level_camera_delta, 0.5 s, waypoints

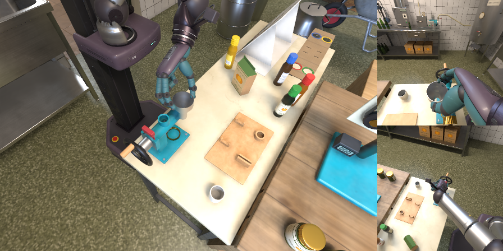R -2 402 333, 31 82 -47, -83 0 -56, 50, tips 16 15 124, 24 81 126, 5 80 125, -10 43 56, -22 42 51. Base. Camera 649, 3 85 53, 100 -4 0

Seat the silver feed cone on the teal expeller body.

R443497497500514500485t501513499i499492499m500494499r500500500l500500500 B500500500
